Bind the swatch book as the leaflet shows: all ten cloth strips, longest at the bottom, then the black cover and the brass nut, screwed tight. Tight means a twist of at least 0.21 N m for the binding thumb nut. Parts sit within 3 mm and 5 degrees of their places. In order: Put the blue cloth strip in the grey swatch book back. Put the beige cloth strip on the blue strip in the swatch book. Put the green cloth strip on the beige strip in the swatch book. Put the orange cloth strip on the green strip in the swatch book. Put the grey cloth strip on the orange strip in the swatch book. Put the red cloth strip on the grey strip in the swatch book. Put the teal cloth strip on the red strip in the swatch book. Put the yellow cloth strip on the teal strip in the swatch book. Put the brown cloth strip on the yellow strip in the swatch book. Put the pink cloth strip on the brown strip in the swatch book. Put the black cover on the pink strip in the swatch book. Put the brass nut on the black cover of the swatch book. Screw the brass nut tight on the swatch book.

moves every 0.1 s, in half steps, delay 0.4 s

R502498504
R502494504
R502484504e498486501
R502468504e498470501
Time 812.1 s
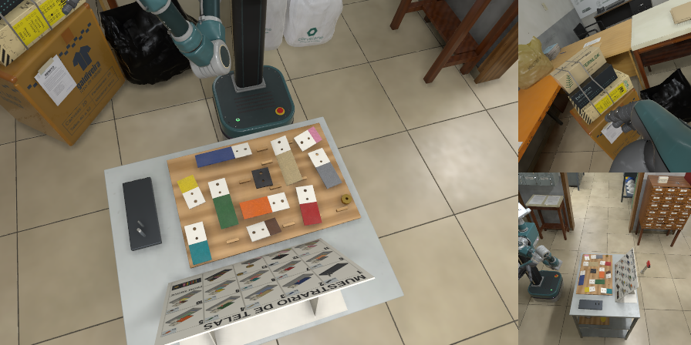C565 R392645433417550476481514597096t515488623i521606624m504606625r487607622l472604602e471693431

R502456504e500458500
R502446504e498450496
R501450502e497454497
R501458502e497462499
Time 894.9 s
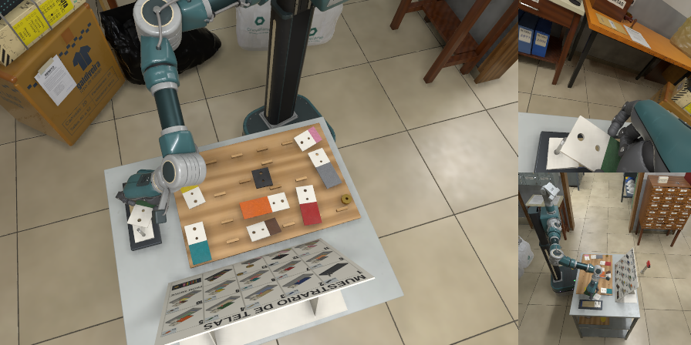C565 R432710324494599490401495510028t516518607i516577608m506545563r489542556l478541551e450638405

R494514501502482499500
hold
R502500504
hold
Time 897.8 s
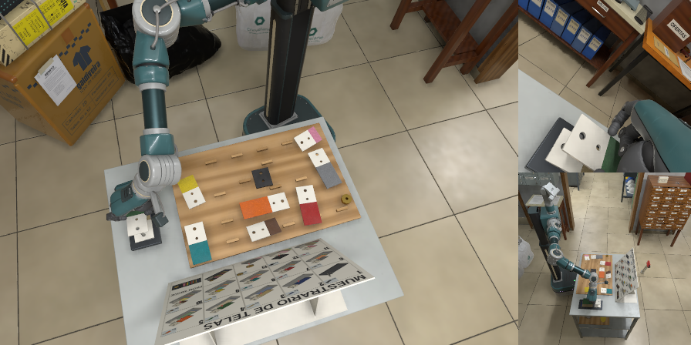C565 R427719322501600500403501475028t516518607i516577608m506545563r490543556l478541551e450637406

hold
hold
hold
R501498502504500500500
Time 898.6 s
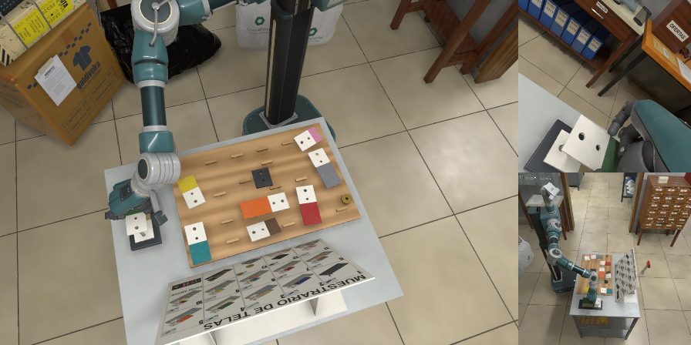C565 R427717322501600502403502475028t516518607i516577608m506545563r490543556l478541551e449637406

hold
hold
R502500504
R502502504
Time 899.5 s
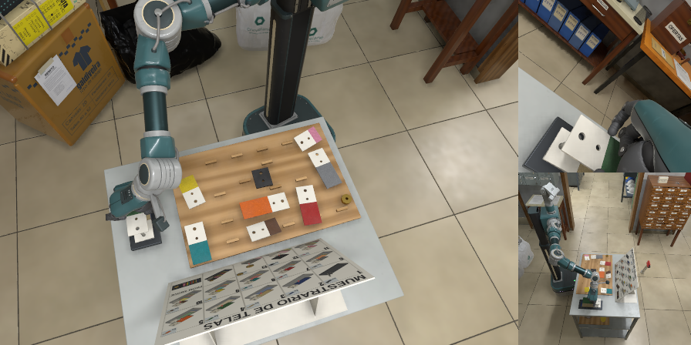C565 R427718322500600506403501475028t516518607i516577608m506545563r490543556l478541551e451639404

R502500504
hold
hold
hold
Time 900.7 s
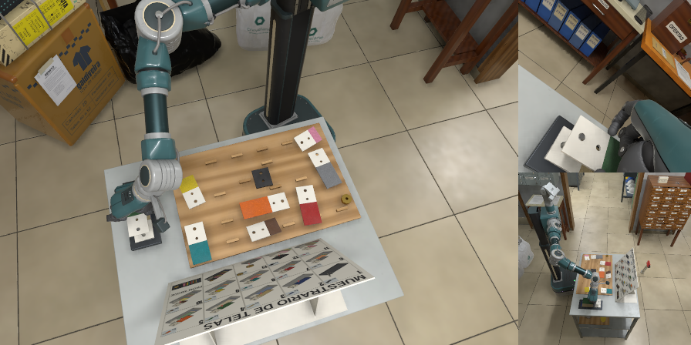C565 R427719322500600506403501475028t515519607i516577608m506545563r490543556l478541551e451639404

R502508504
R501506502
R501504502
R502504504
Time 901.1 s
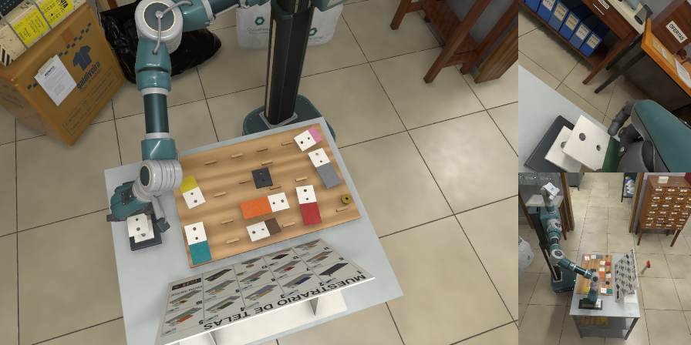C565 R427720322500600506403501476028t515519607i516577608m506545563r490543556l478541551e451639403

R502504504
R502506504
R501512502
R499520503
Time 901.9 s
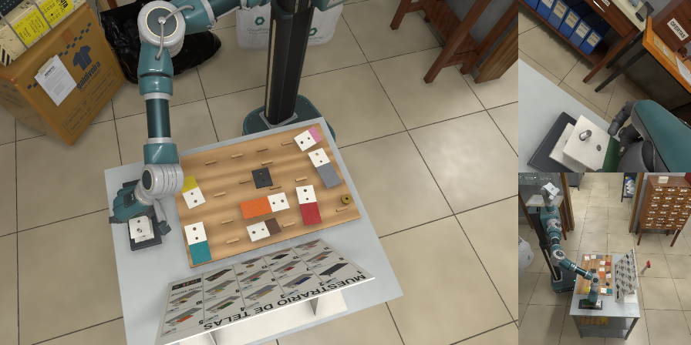C565 R427725322500600506403501476028t515519607i516577608m506545563r490543556l478541551e452642402

R502512504
hold
Rt501509497
hold
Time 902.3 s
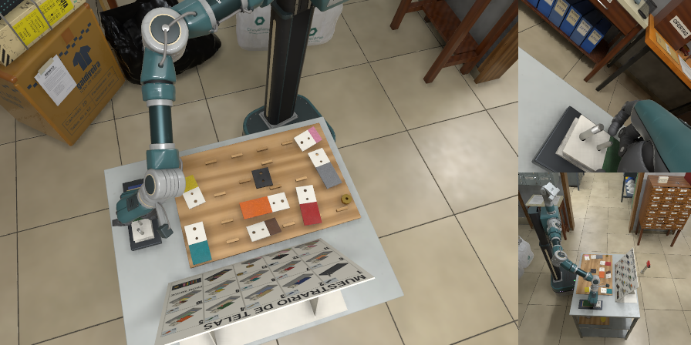C565 R427730322500600506403501476028t515519607i516577608m506545563r490543556l478541551e453644400

Rt500507497i501490497
Rt499503499i500497499
R499496503t499500500i500501501
R499492503t499499500i500501502
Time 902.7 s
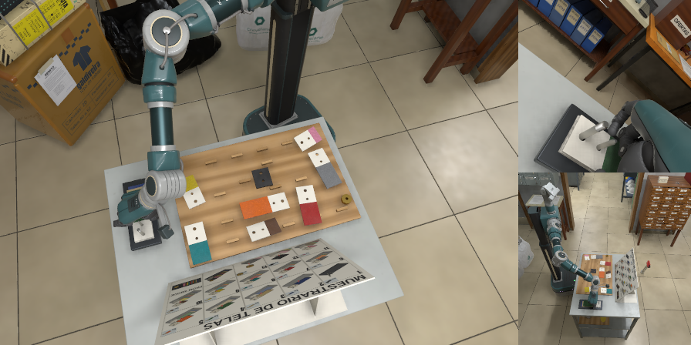C565 R427731322500600506403501476028t516519607i516577608m506545563r490543556l478541551e454644400

R502486504t499498501i499502504
R503464503t499495504i499503504m500499504r500499502l500499502
R503438503498498501500t500495504i500502501m500498507r500498506l500499503
R504414505492488506500m500498507r500499504l501497504
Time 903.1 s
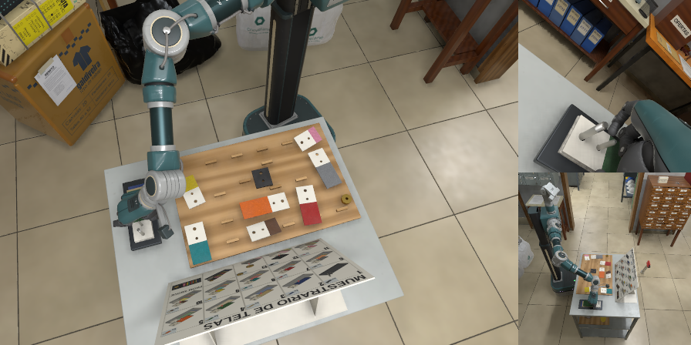C565 R427730322500600506403501476029t515518607i516578610m506545563r490543556l478541551e453644400

R514404507485476511500i500500499m500500506r500497504l501499505
R545424513481466515500m500501504r500498504
R580454517480456518500m500501503l500501503
R603478519481450517500l500500502e487470534
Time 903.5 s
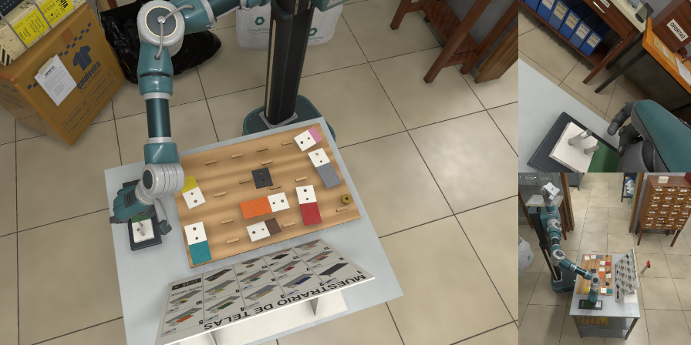C565 R427718322498600503404499473034t514513611i516581612m506543569r490541561l478540554e450637405

R609490519485450516500m500500501r500501501e491484524
R609498519492450512500r500501501
R609502519500450509500
R609502519501452508500r500500501
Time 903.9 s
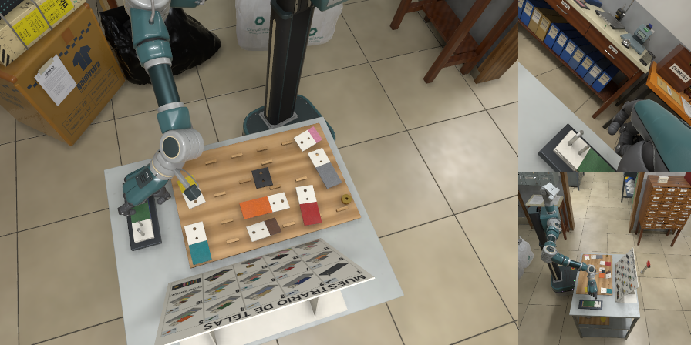C565 R445706325485598484421479442035t515513611i515581612m506544574r490539565l478539559e445627415

R609500517503452507500
R609500517503450507500
R607500518506450508500
R607502518510450507500
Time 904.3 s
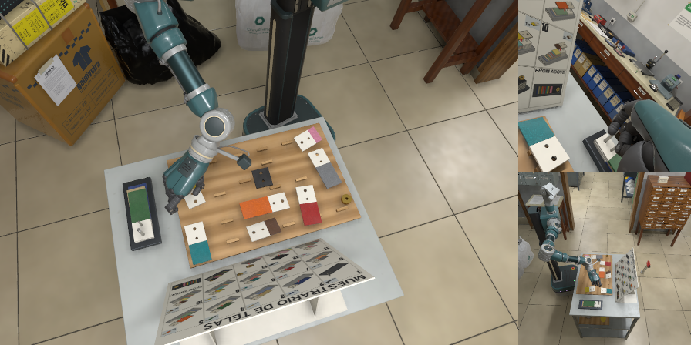C565 R465706328484596478445473421035t515513611i515581612m506544574r490540566l478539559e445625417

R606504516515452504500
R603512515521452504500
R601522514526452504500
R581548509526454504500
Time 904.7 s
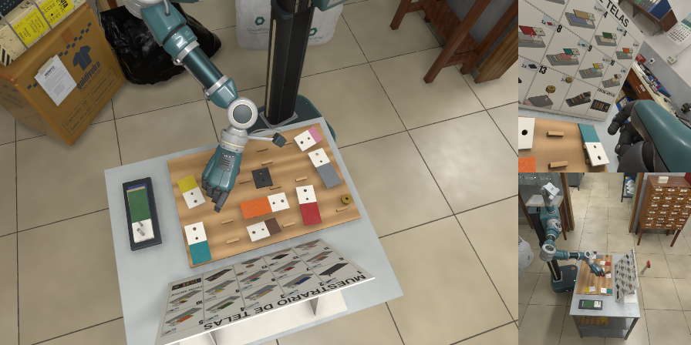C565 R489707331487596477480475405035t515513611i515581612m506544574r490540566l478539559e446626414

R556572508523458503500
R529574507516472502500
R512558503507484501500
R503532503
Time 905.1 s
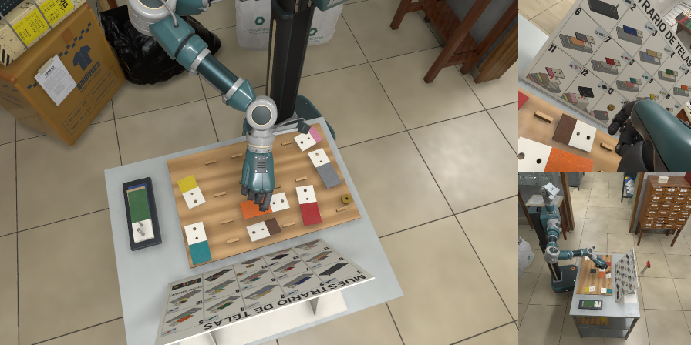C565 R511715334490599492520494402035t515513611i515581612m506544574r490540566l478539559e449634407

hold
R500498504500500500500
hold
hold
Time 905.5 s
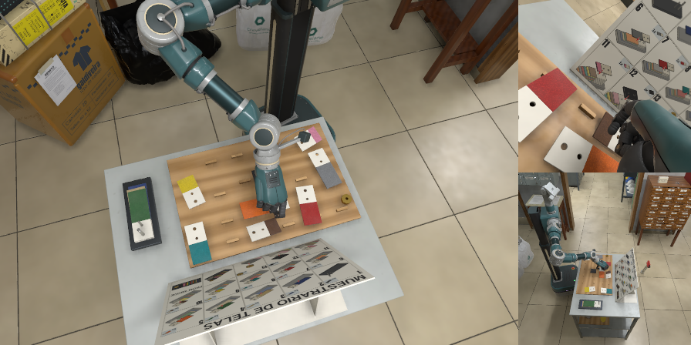C565 R514726334489599496531500405035t515513611i515581612m506544574r490540566l478539559e451640403

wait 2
R499516507
R499534512499500498500
R500536511
R501528508
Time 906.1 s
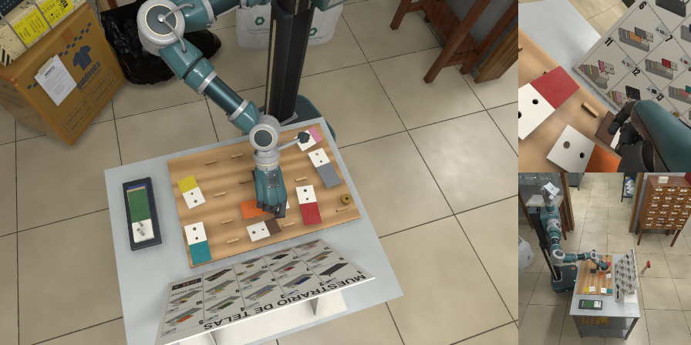C565 R514726335489599497531500405035t515513611i515581612m506544574r490540566l478539559e451640403

R501514506
hold
R501498502
hold
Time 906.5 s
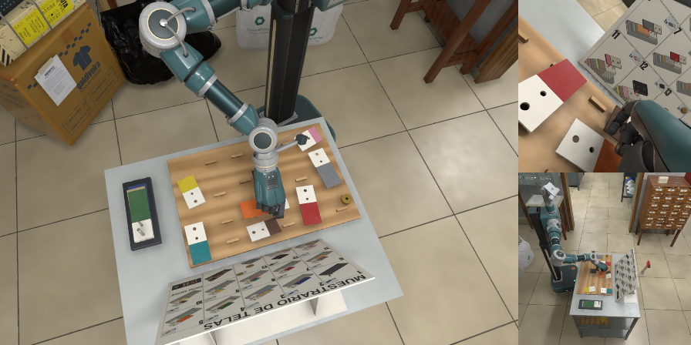C565 R514732336490599497531500405035t515513611i515581612m506544574r490540566l478539559e452642402

hold
hold
R501498502
R500498500
hold
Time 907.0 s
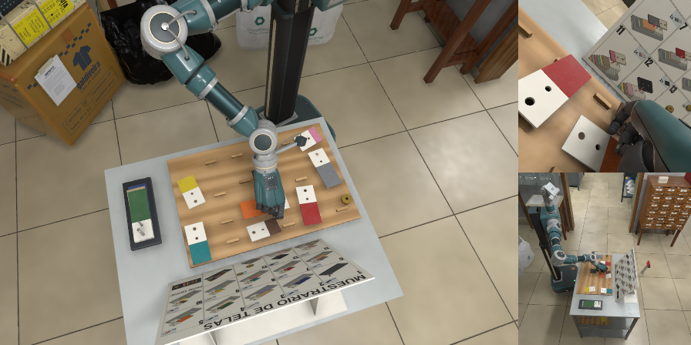C565 R514733336490599496531500405035t515513611i515581612m506544574r490540566l478539559e452643402

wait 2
R502502504t501504495i501496496
R502506504
Rt501504496i501496497
Rt501504499i500500499
Rt500502500i500499500
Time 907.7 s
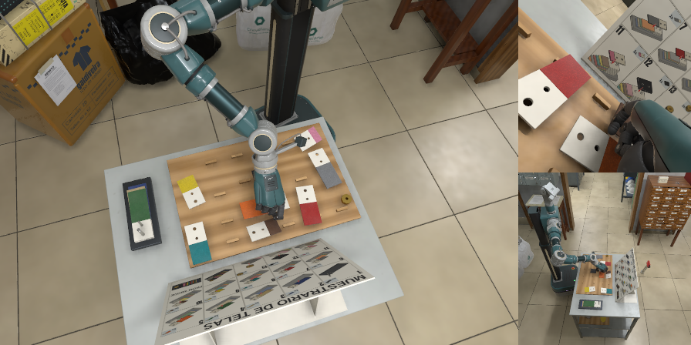C565 R514733336490599496531500405033t515514610i516579611m506544574r490540566l478539559e452643402

Rt500503500i500497500m500500498r500501498l501500498
R500494500m500500497r500500497
R501486502t500505499i500495498m500500497r500500497l501500497
R501476502i501495498m500500497r500500497
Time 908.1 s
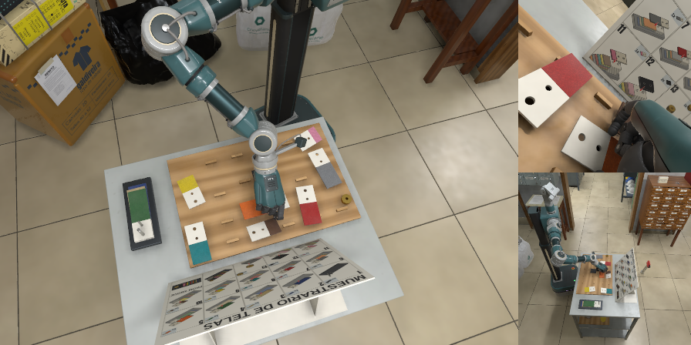C565 R514734336490599496531500405028t516518607i516577608m506544574r490540566l478539559e452643402

R501470502t500506499i501494498m500500497r500500497l500500498
R499470503t500507498m500500497r500500497l500500498
R500474504m500500497r500500497l500501498
R502482504m500500497r500501497l501501498
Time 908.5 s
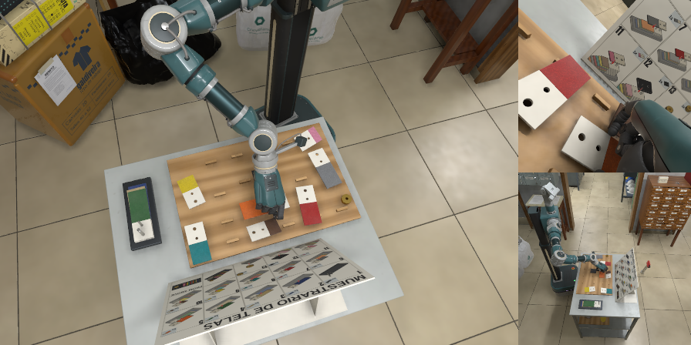C565 R514731336490599496531500405028t516518607i516577608m506544570r490540563l479539556e452642402

hold
Rm500500497r500501498l500501498
hold
R501494502t500507498i501491497m500501498r500501499
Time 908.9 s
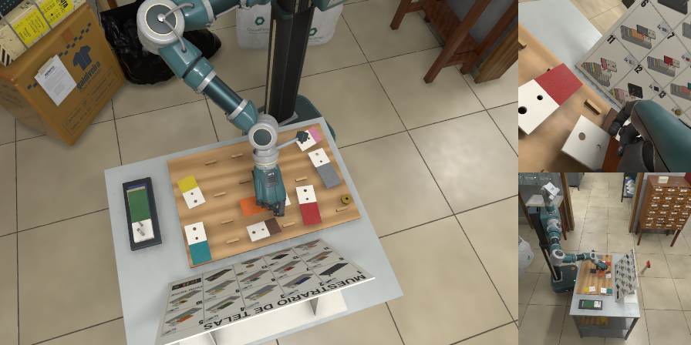C565 R514726336490599496531500405028t516518607i516578608m506544566r490541559l479540553e451639403

R501470502498502501500t500510497i502488496r500501499
R496442502496506500500t500511497
R481426502488518499500r499501499l500501499
R460424498479532496500r499501499e483458534
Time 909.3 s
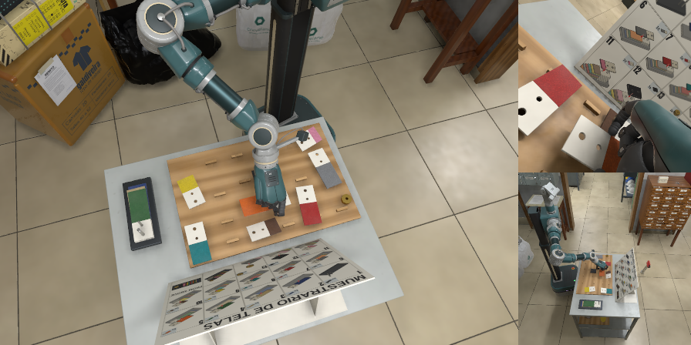C565 R514726336490599496531500405028t516518607i516578608m506544563r490541557l478541552e451639404

R434446495472542495500e481466540
R414474490470546496500
R402490487474550496500
R398496487480552494500
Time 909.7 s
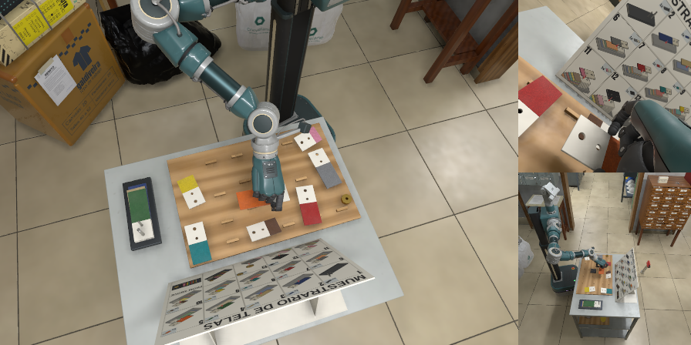C565 R509712335490599489517491402028t516519607i516577608m506545563r490542556l478542551e448631409

R397496485488552492500
R394498484491552491500
R394498484493552490500
R394498484495552489500
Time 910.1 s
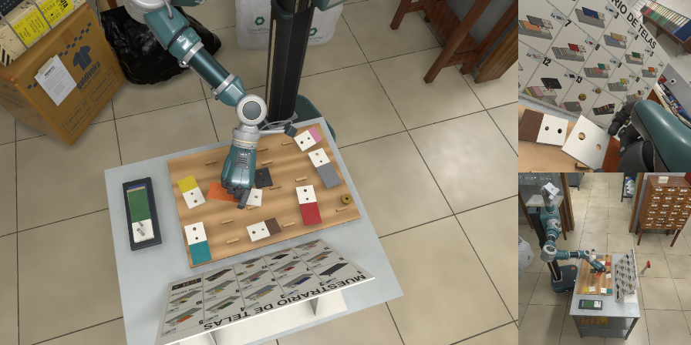C565 R488708332487596475480472406028t516519607i516577608m506545563r490543556l478542551e445627415

R394498484497552488500
R394498484501552488500
R396500483509552485500
R400506484516550482500
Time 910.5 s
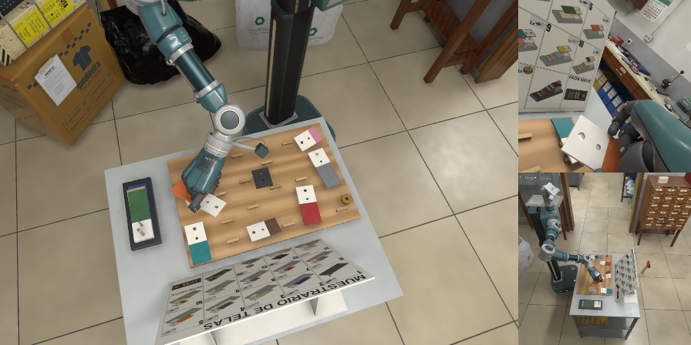C565 R465708328485596475443471423028t516519607i516577608m506545563r490543556l478542551e445625416

R407512483520548482500
R414518484520544482500
R439530490514534487500
R463536497508524494500
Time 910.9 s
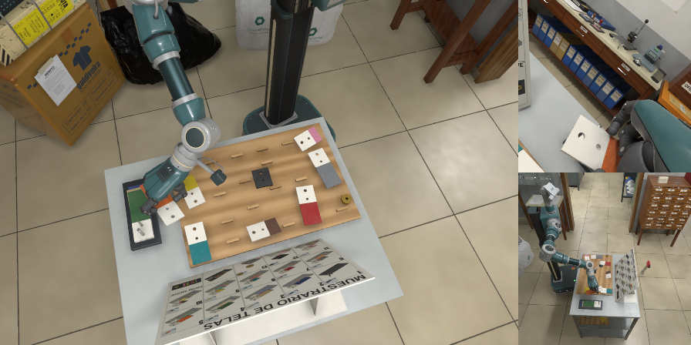C565 R442709324489598486415484449028t516519607i516577608m506545563r490543556l478542551e446627414

R485524500504514498500
R496506502
hold
hold
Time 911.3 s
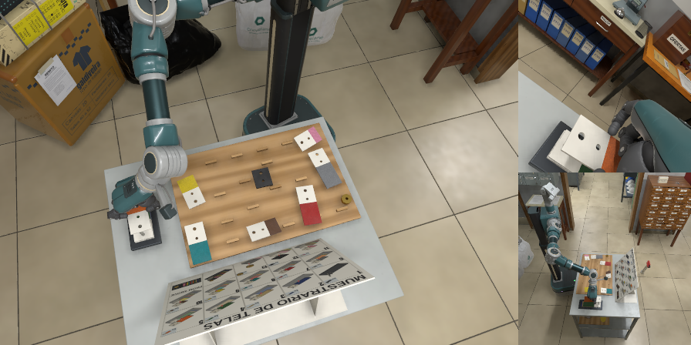C565 R428715322498600499404498473028t516519607i516578608m506545563r490543556l478542551e449635407

hold
hold
R500504504
R500506504
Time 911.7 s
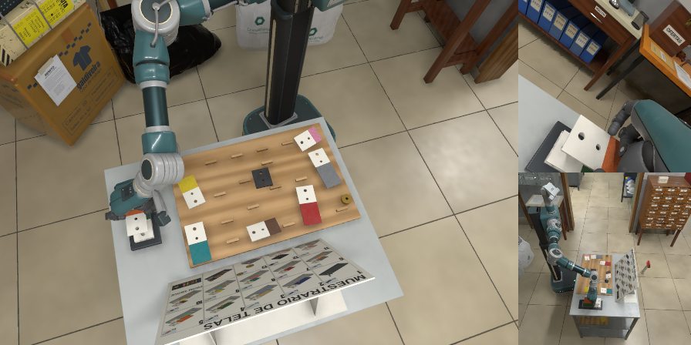C565 R427716322498600500403498475028t516519607i516578608m506545563r490543556l478542551e449636406

hold
R501500502
hold
hold
R502498504
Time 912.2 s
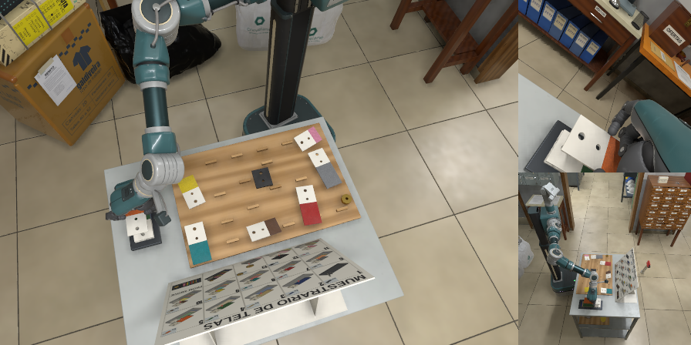C565 R427717322498600500403498475028t516519607i516578608m506545563r490543556l478542551e450636406

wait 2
R502502504
R502504504
R502504504
R501502502
R501502502
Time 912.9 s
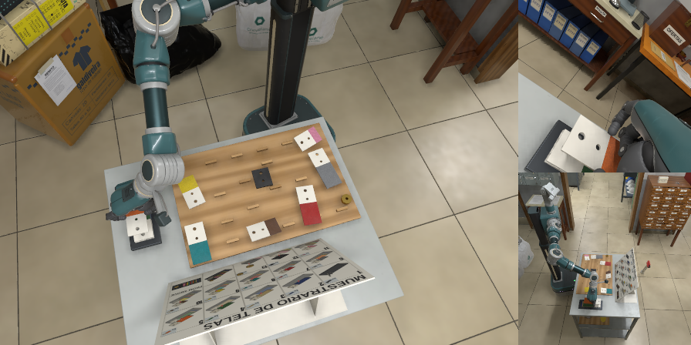C565 R427718322498600500403498475028t516519607i516577608m506545563r490543556l478542551e450637406

R502502504
hold
hold
hold
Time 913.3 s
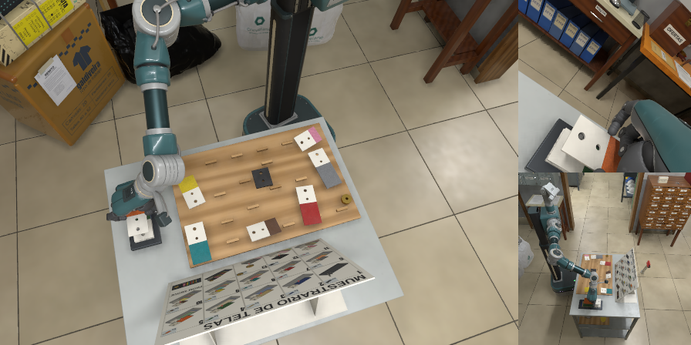C565 R427719322498600500403498475028t516519607i516578608m506545563r490543556l478542551e450637405

R501498502
hold
R501502502
R501506502
R501506502
R501506502
